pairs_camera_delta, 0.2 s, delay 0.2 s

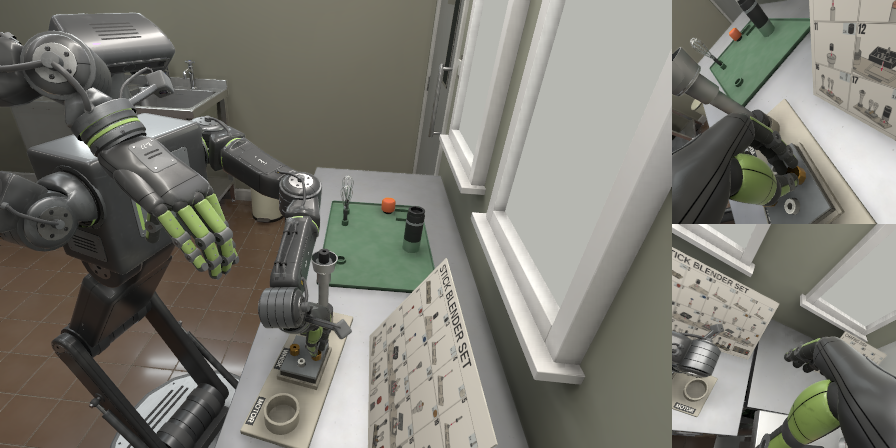R -181 27 488, -3 86 51, 92 23 -32, 96, tips 15 -12 123, 21 106 124, 4 106 125, -13 107 122, -28 104 102. L -42 260 830, -3 86 51, -38 47 -80, 3, tips 15 -38 125, 24 -56 125, 7 -56 125, -9 -40 66, -21 -39 60. Base. Camera 721, 3 -86 -51

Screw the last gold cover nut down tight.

R: position x=+0 y=+0 z=+0 rotation rx=+0.0 ry=+0.0 rz=+0.1 | L: position x=-1 y=+6 z=+4 rotation rx=-1.6 ry=+35.4 rz=+21.0 grip=+1 thumb thumb_x=+0 thumb_y=+0 thumb_z=+0 middle middle_x=+0 middle_y=-1 middle_z=+1 ring ring_x=+0 ring_y=+0 ring_z=+0 little little_x=+0 little_y=+0 little_z=+0 | base forward=+0 left=+0 turn_left=+0.0
